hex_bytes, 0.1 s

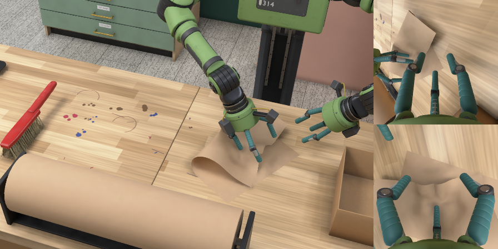R 220 983 1002, 46 87 -19, -6 -18 -98, 102. L 354 952 1050, -54 77 34, 79 32 53, 51. Camera 1021, 2 67 74, 100 -2 0

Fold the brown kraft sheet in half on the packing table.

7FB80380D8008008000008008008008008008007EF
